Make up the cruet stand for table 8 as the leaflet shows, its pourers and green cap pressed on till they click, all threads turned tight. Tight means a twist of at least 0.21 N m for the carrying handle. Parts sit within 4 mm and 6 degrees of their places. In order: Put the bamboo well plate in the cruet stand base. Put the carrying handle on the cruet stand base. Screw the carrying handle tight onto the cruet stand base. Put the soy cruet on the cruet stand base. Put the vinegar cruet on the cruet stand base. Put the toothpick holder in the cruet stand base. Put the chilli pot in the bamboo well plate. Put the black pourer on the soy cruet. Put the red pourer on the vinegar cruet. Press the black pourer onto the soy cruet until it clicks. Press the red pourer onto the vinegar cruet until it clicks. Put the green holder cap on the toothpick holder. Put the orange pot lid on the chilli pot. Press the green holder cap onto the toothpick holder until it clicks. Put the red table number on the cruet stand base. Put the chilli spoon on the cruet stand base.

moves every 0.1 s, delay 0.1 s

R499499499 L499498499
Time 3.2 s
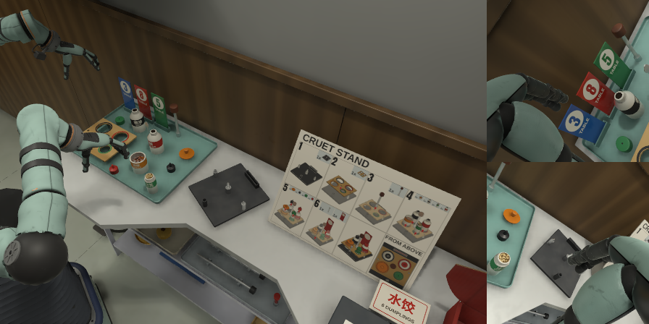C548 R417677410500600500584500554081t513490603i518589604m503590605e418645325 L375676505500600500416500445081t513510603i518411604m503410605e293659523

R499495499 L498495499e499496499
R498487498e498491500 L498487498e496484497
R497479498501500499500e496483499 L497478498501500499500e494474494
R497474498e495478499 L497473498e494470494
R497471498e494475500 L498471498e496470493
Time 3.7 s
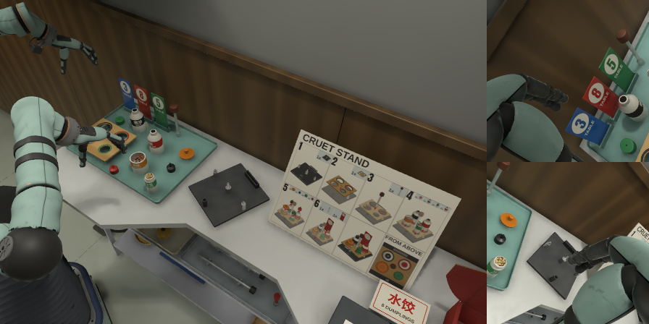C548 R417671409501600501584499554081t513490603i518589604m503590605e417640325 L374669505501600501416501445081t513510603i518411604m503410605e290653522

R499476499e495478500 L499476499e498475495
R501480500e496480500 L501480500e498478496
R501480501e496479500 L501480501e498477495
R500480500e496479500 L500481500e498478496
R500482500500500500500e496479500 L500482499e499478496
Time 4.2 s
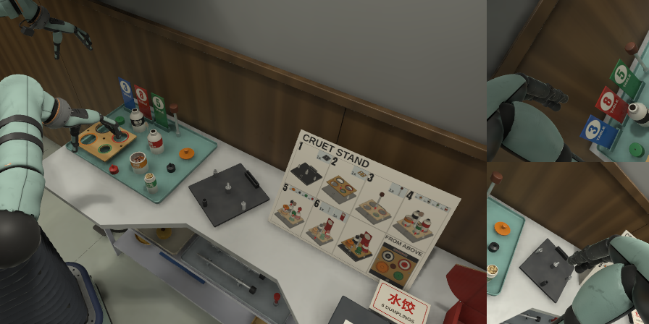C548 R417657409500600501584499555081t513490603i518589604m503590605e413625324 L374656505500600500416501446081t513510603i518411604m503410605e288635518

R500487500e497481500 L500486500500500500500e499479496
R500494500e499490501 L500495500e500489498
R501499500 L501500500
hold
hold
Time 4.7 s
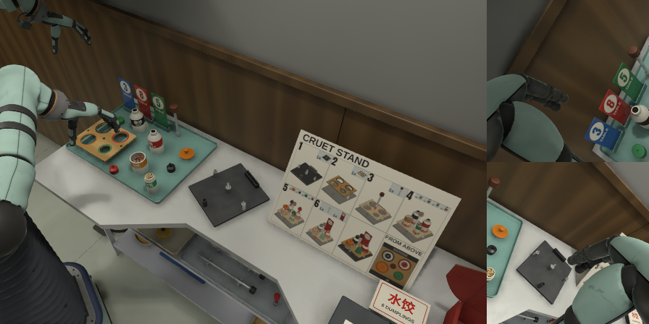C548 R417654410500600500584500554081t513490603i518589604m503590605e412620324 L375653505500600500416500446081t513510603i518411604m503410605e287629517

R499497499500500500500 L498497499500500500500
hold
R496498499500500501500
R495500501501500503500
R492502503504501506500
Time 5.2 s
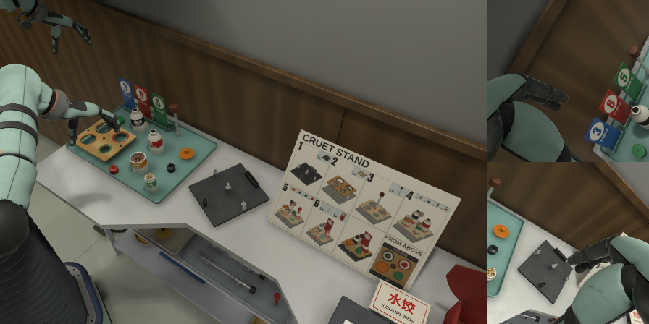C548 R416654410499600500584501555081t513490603i518589604m503590605e412620324 L374653505500600500416500446081t513510603i518411604m503410605e287629517

R488503506506501510500e500502499
R482504508507502515500e500501499
R476504510509503519500e501503499
R471503512511505524500e502505498 L499497499
R467500513513507529500e501505497
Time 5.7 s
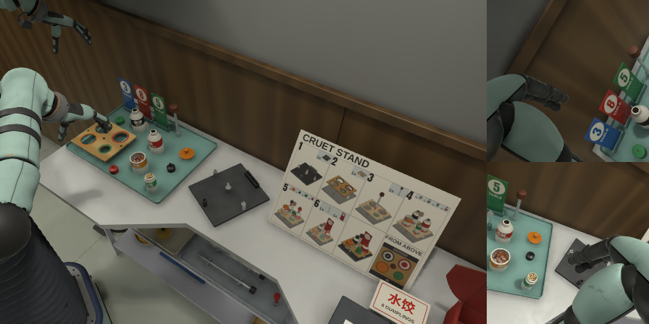C548 R406657415472595514584517552081t513490603i518589604m503590605e413621323 L375653505500600500416500446081t513510603i518411604m503410605e287630517

R464495515514510535500e501506496
R463488516514513540500e502509497
R464481517513515545500e502509497
R468473518512518551500e502509496
R475465518510522556500e502510495
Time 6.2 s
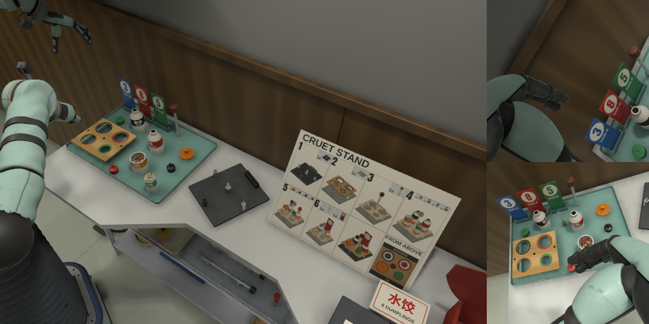C548 R384648426422538550560568542081t513490603i518589604m503590605e413625321 L375653505500600500416500446081t513510603i518411604m503410605e287629517

R486458517508525561500e501509495
R500456517506526566500e501509495
R516458515503527569500e501510495
R531464513500528572500e501510495
R539471510499527572500
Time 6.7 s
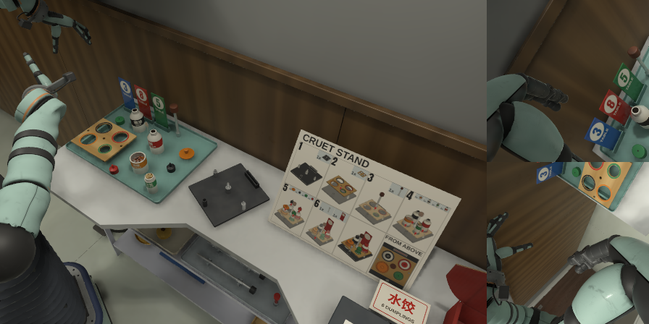C548 R389624437469453583470587538081t513490603i518589604m503590605e414629318 L375653505500600500416500446081t513510603i518411604m503410605e287629517

R544481506497525570500
R547493503496524568500
R547506499495525567500
R544519494494525565500e500503499
R538529490494525563500
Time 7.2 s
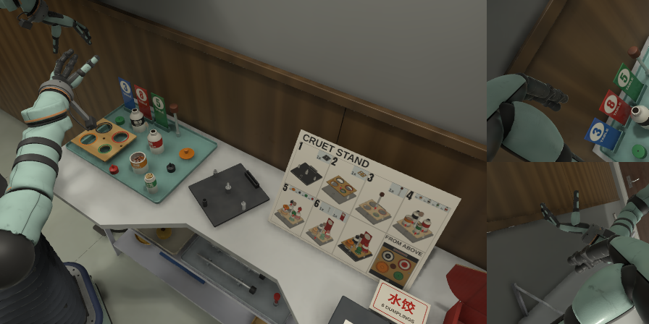C548 R415623438556478580422519560081t513490603i518589604m503590605e413630317 L375653505500600500416500446081t513510603i518411604m503410605e287629517

R530537486493525560500
R521542483491525556500
R512544480490524553500e500501499
R503542478490523548500e501504501
R496539477490522543500e500501500
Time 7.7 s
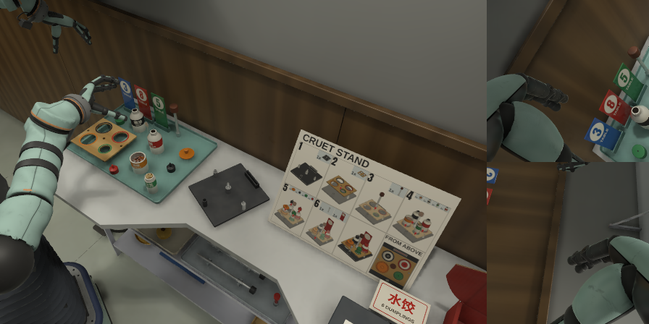C548 R428651427560569540478466591081t513490603i518589604m503590605e413632315 L375653505500600500416500446081t513510603i518411604m503410605e287629517

R490534477489521538500e500499500
R486529478489519533500e501501502
R485523480490516528500e501502502
R485519481490513524500e500499502
R486514484491511519500e501501501
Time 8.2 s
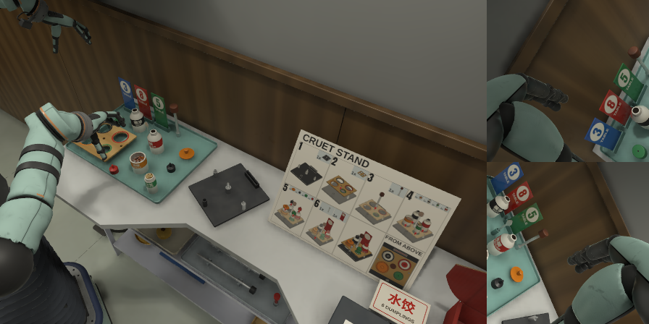C548 R421667416521597512524483596081t513490603i518589604m503590605e413632315 L375653505500600500416500446081t513510603i518411604m503410605e287629517

R488509488493508514500
R491506491495506511500
R494503494497504506500
R497500497498501502500
R498499499499500501500
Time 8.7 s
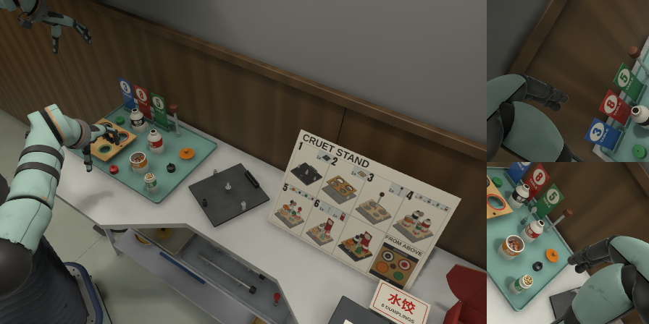C548 R416672410500600500537500593081t513490603i518589604m503590605e412632314 L375653505500600500416500446081t513510603i518411604m503410605e287629517

hold
hold
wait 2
R499497499
hold
R498497499
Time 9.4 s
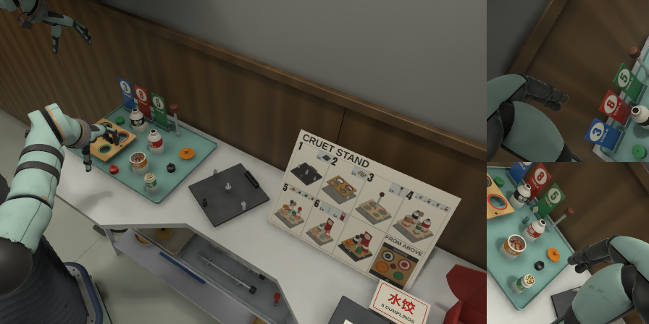C548 R416671410500600500537500593081t513490603i518589604m503590605e412631315 L375653505500600500416500446081t513510603i518411604m503410605e287629517

hold
hold
hold
B502497506
B505489519
B510479535
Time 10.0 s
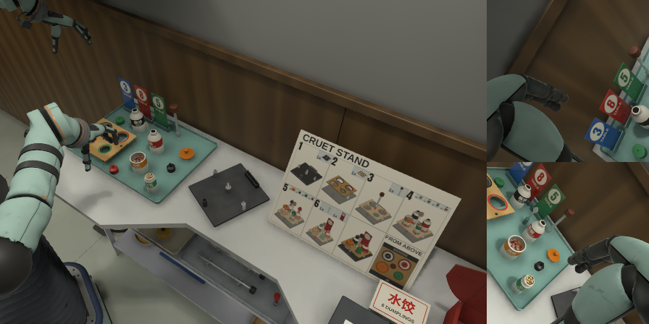C548 R416671411500600500536500593081t513490603i518589604m503590605e413631315 L374653505500600500416500445081t513510603i518411604m503410605e287629517

B515471549
B518466559
B520462565
B521461567
B519463564
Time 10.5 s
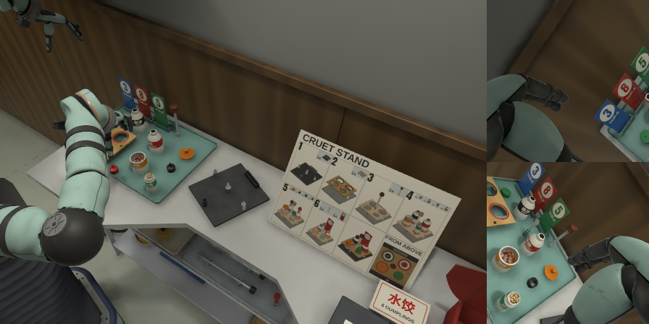C548 R426671424500600500518500598081t513490603i518589604m503590605e441631330 L367653509500600500428500430081t513510603i518411604m503410605e279629504

B517468556
B513475544
B509483529
B504493513
hold
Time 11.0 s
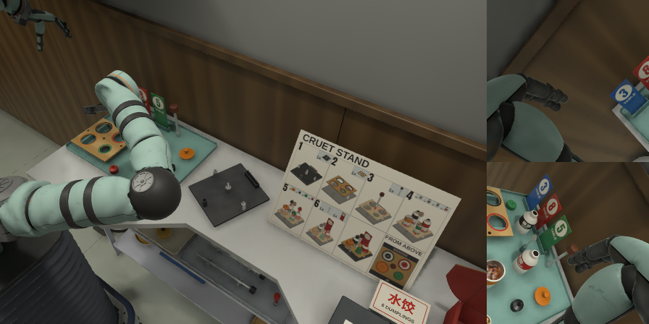C548 R433671439500600500499500600081t513490603i518589604m503590605e465631350 L359653511500600500443500418081t513510603i518411604m503410605e272629489

hold
hold
hold
hold
R504502510t500505501i500495501m500495500 L505508496500504500500t500495501i500505501m500505500
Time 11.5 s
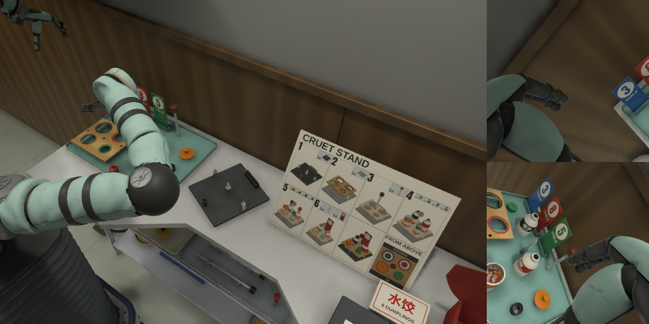C548 R431671440500600500499500600081t513490603i518589604m503590605e465631350 L357653511500600500443500418081t513510603i518411604m503410605e272629489

R504505522500501500500t500510501i500490501m500489500 L506519493500508500500
R505509534t500511501i500487501m500488500 L509530491500511500500t500496501i500505501m500505500
R507511543500502500500t500512500i500489500m500488500 L512538489500514500500t500495501m500501500
R509512547501502500500t500504500i500498500m500499500 L514542487500516500500t500485502i500509502m500504501
R509513547501502499500t501519500i500489500m500494500 L515542485500517500500t500497500i500501500m500501500
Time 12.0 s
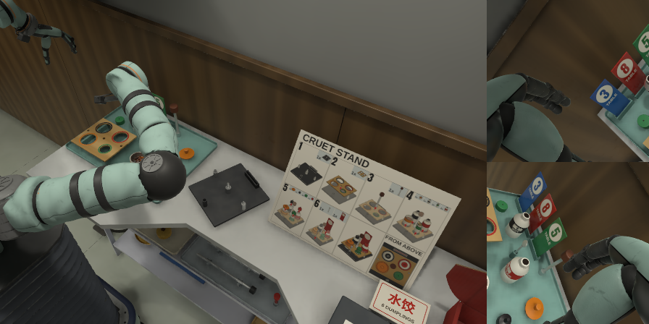C548 R435675454499600499500501600061t513502605i518575606m503577605e466635364 L362666508500600500431500428076t513505605i518417606m503416605e272636491

R509513547501502499500t500503500i500497500 L515541485500517499500t500490501i500506501m500505500
R510512547502503499500t500501500i500498500 L515542485500517499500t500506499i500497499m500501500
R509512547 L515542486500517500500t500498500i500501500m500502500
R509513547501502500500 L515542486499517500500t500507499i500496499m500499500
R510513547501502500500 L515542486499517500500t500505499i500498499
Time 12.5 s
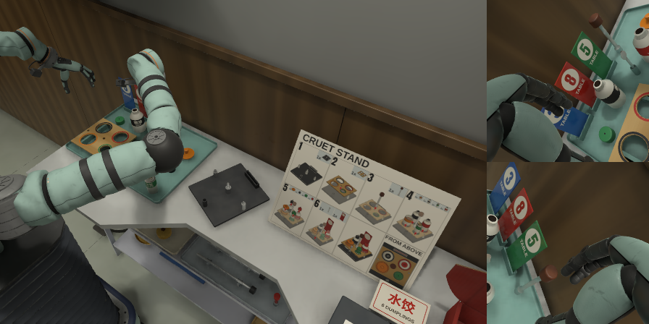C548 R440683481500600499504501600049t513509605i518570606m504571605e460643387 L371690500500600501411500454066t513498606i518421606m504419606e276652493

R509514545501502499500 L515542486500516500500
R507521535501502499500 L514543486500516499500
R504527522 L513542487500515499500
R502526510502501499500 L510539489500511500500
R501521502 L506536493500506500500
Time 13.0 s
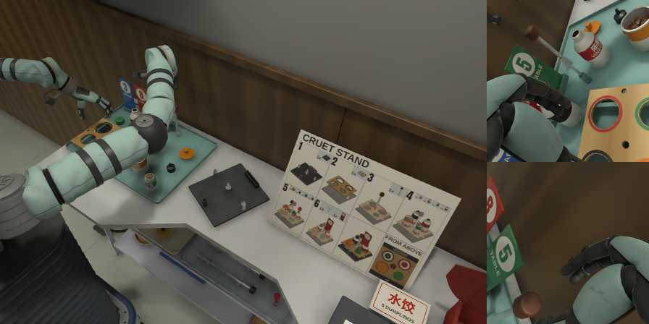C548 R444694502499600498507502600050t513508605i518571606m503571605e448651405 L379715494500600500401500484072t513503605i518419605m504419605e283668493

R500512498 L502529496
L500521498
L499511499501500500500
hold
hold
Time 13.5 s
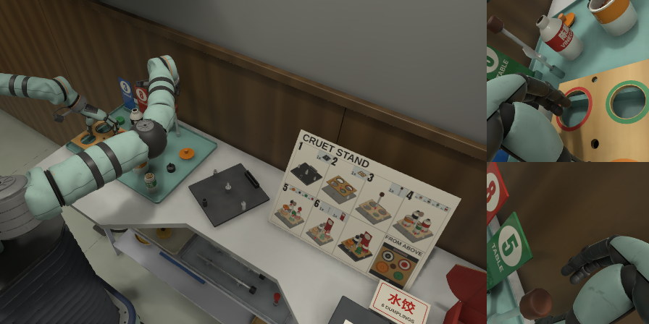C548 R444701503500600500507500600050t513508605i518571606m503571605e447655406 L381730492500600500401500489072t513503605i518419605m504419605e284677491

hold
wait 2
L500497498
L500496498
hold
hold
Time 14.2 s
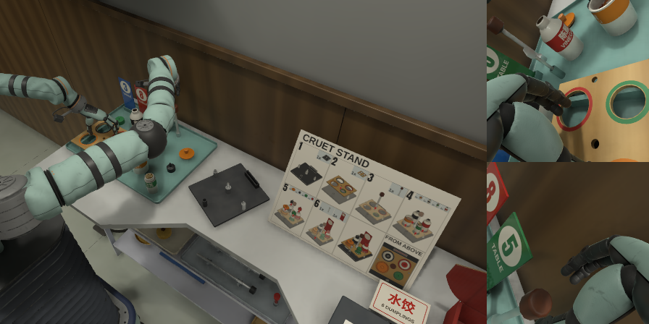C548 R444701503500600500508500600050t513508605i518571606m503571605e447655406 L381729492500600500401500489072t513503605i518419605m504419605e284677491

hold
R498504498 L498507499500501499500
R496510497 L497515498
R497514498 L498516498
R499516498 L500514499
R499514498 L500507499
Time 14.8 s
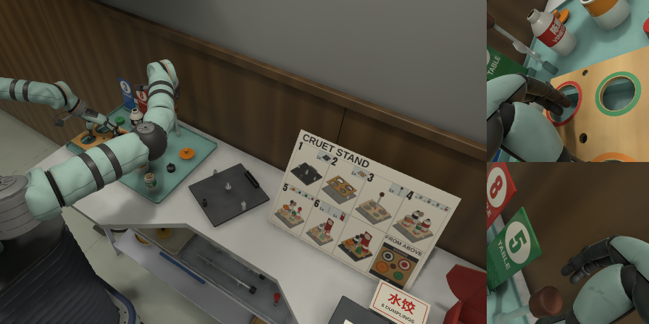C548 R443706503500600500508500600050t513508605i518571606m503571605e447658405 L380735492500600500400500490072t513503605i518419605m504419605e284681489

R499509498
R499504498e498500502
hold
hold
L500499499
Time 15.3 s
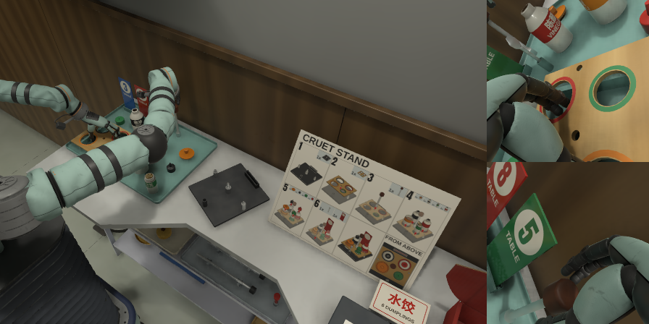C548 R443710502500600500508500600050t513508605i518571606m503571605e447659405 L380737492500600500400500490072t513503605i518419605m504419605e284681489

hold
hold
hold
L500499498
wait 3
Rt500503500i500496500m500494500 Lt500495500i500506500m500505500
Rt500509500i500490500m500489500 Lt500489500i500512500m500511500
Rt500510500i500489500m500488500 Lt500489500i500512500m500512500
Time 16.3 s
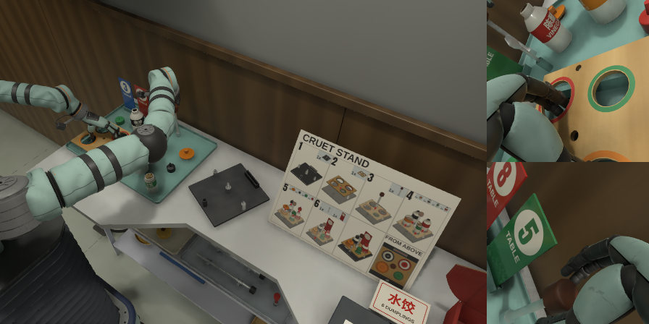C548 R443710502500600500508500600046t513510605i518568606m504568605e447659406 L380737491500600500401500490066t513500605i518422605m504421606e284682489

Rt500510500i500488500m500488500 Lt500490500i500505500m500507500
Rt500511500m500495500 Lt500499500i500501500m500500499
Rt500505500i500494500m500495500 L499498499t500492500i500505500m500501499
Rt500504499i500496499m500498499 Lt501484499i500510499m500504499
Rt501511497i500491497m500495498 Lt501479498i500514499m500507499
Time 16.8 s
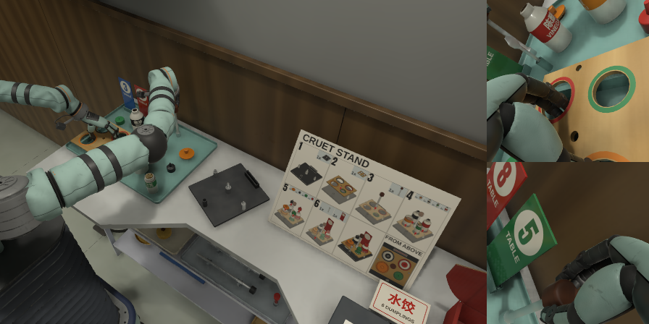C548 R443710502500600500508500600025t513519606i518557606m503556606e447659406 L380737491500600500400500490056t513496605i518427605m504428605e284682489

Rt501519494i499488495m500494497
Rt501520494i499488496 Lt501480498i499514499m500508499
R500491499t502521494i499486496m500492498 L500492499
R500479499 L500480499
R498468494 L498467498500499500500t501480497i500516498m500506500
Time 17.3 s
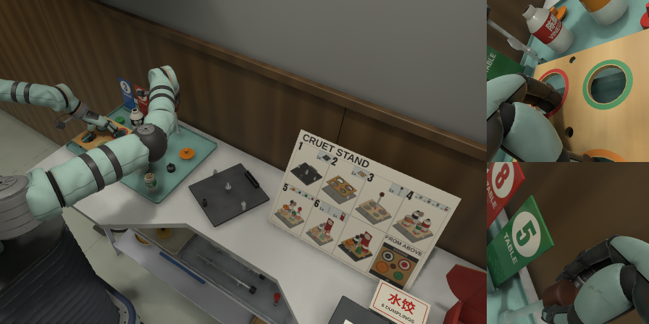C548 R444708503500600500508500600022t513520605i518555606m503555605e447658406 L380735492500600500401500490047t513491604i517431605m504433604e284681489

R497460487m501492497 L495456498500498500500
R496461476500499500500 L490451497500496500500
R493469462500498500500 L484449496499494500500m500502500
R491475452500498500500 L481448496499494500500t502482498i500512499m500501500
R491478448499498501500 L481448497500494500500t502484498i500511499
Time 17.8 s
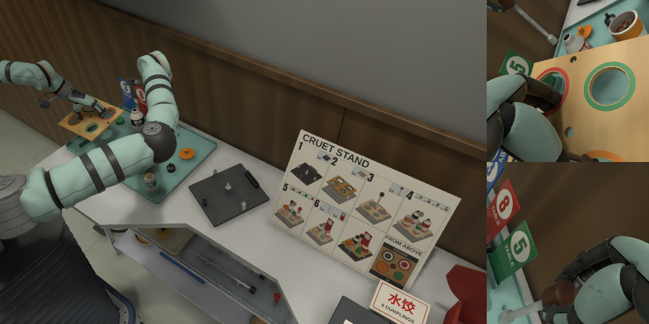C548 R441690490501600501506499600022t513520605i518555606m503555606e455649396 L375711491501600500401501483045t512491604i518432605m504436605e279667492

R491479448499498501500 L481448497500493501500t502485499i500510500m499500500
R491480449499497500500 L481448497500493501500t502486499
R490480449 L481449497500493500500
R490480449499498501500 L481450497499493500500t502484498i499512499
R490480449499498501500e505481457 L483457498499494501500t502482498m500502500
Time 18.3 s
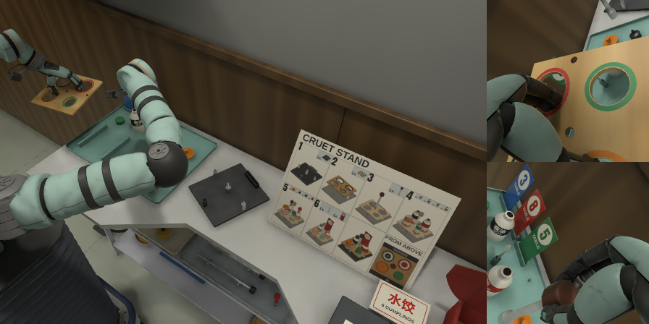C548 R436679463501600501502499600022t513520605i518555606m503555606e465640373 L364683490501600500405501470046t513492605i518431605m503435605e269648491

R491480450499498501500 L487467498500495501500i500513499
R492482457499498501500 L492479498500497500500
R493487468 L497490499t502483498i500512499m500501500
R496492481499499500500
R498496492t500520494 Lt502484498i499511499
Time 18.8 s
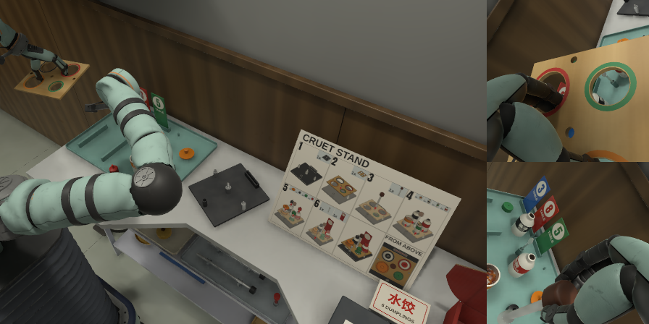C548 R432671440500600501499499600022t513520605i518555606m503555606e466632351 L360671489500600500407500465046t513492605i518432605m504435605e265639488

hold
L499498499
hold
hold
hold
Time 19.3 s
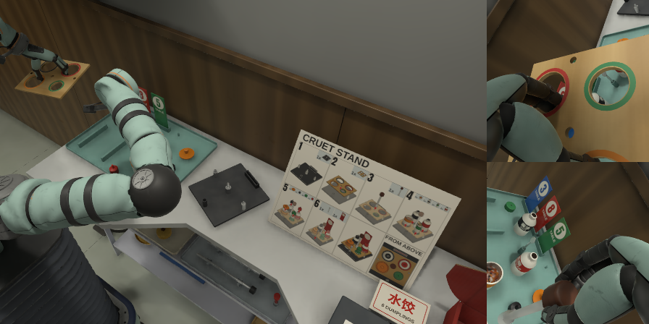C548 R432671440500600500499500600022t513520605i518555606m503555606e465631350 L360671489500600500406500465046t513492605i517432605m504435605e265639488

L499498499t501485499i500510500m499500500
hold
Li500511499
Lt501482498i500513499m500502500
Lt502481497i500514498m500502499
Lt502479497i500514498m500503499
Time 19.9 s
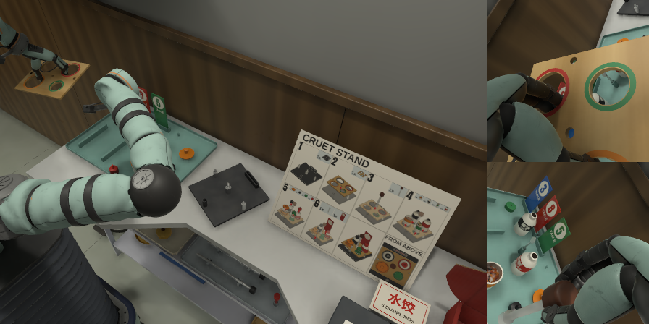C548 R432671440500600500499500600022t513520605i518555606m503555606e465631350 L360671489500600500406500465046t513492605i517431605m503435605e265639488

Lt502480497m500502499 B500495500
Lt502482498i500512499m500501500 B500486500
Lt502483498i500511499 B500475501
Lt501484498i500510499m500500501 B500465501
B501457501
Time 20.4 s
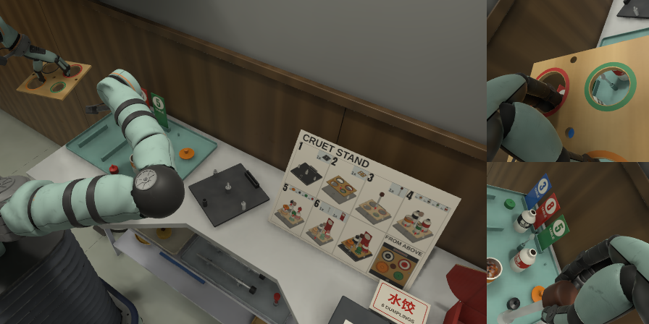C548 R435670437501600500499500600022t513520605i518555606m503555606e470631346 L363671487501600499407501464045t513492605i518432605m504435605e269639485

Lt501485498 B501450501
Li500510500 B500443501
Lt502486499i500509500 B500438501
B501435501
B501434501
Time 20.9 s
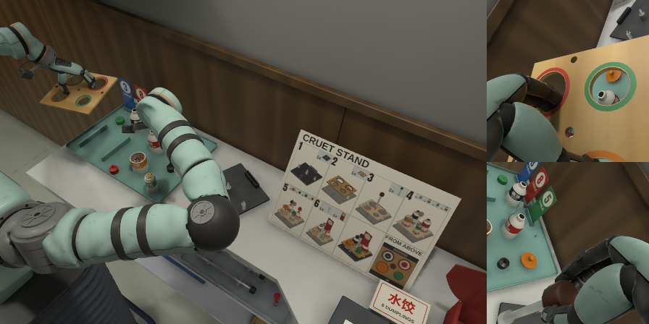C548 R463671419500600500498500600022t513520605i518555606m503555606e500631327 L390671468500600500407500464047t513492604i518431605m504435606e299639465

Rt502521494 Lt502485498i499511499 B500434501
Lt501484498m499501499 B500435501
B501438501
B501443501
Lm500501500 B500449501
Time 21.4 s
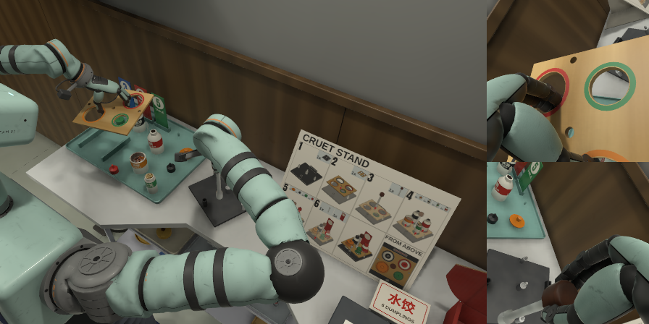C548 R491671401500600500498500600022t513520605i518555606m503555606e524631312 L418671450500600500407500464046t513492604i517431605m503435605e322639449

B500457501
Lt502483498i500512499 B500466501
L495499501 B500475501
B500484500
hold
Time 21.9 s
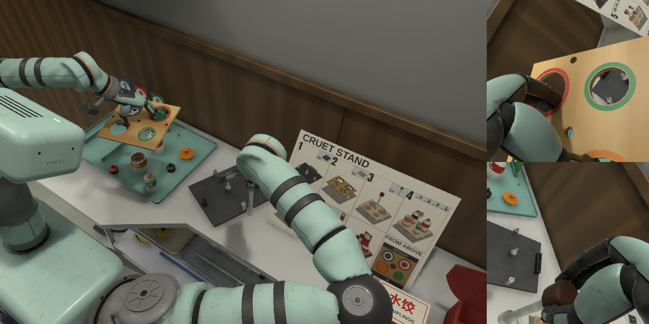C548 R509671389500600500497500600022t513520605i518555606m503555606e543631300 L436671437500600500407500463046t513492604i518432605m503435605e340639436

hold
Lt501484498i500511499
hold
hold
L503499497
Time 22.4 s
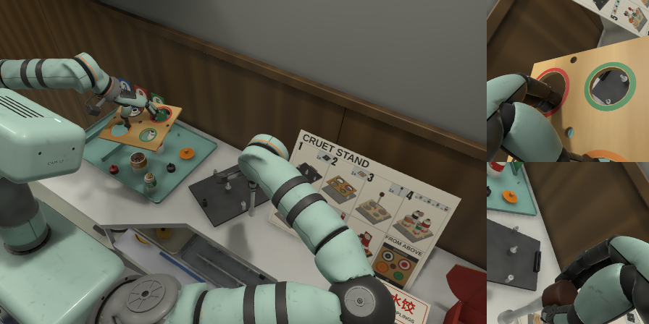C548 R509671389500600500498500600022t513520605i518555606m503555606e544631299 L436671437500600500407500463046t513492604i518432605m503435605e341639435

L509505498500503501500
L516512499499506501500
L525519499499509502500
L532525499499511503500
L536528497499512503500
